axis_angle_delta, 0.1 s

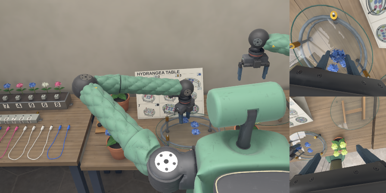R 631 -215 382, 0 0 -100, 0 -100 0, 110. L 614 118 140, 0 0 -100, 68 -73 0, 47. Camera -555 257 1168, 80 5 -59, 1 -100 -7

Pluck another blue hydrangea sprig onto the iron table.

right position: 0.0 0.0 0.0; rotation: -0.50 -0.86 0.09 0.1
left position: -0.1 0.0 -0.8; gripper: 4.4
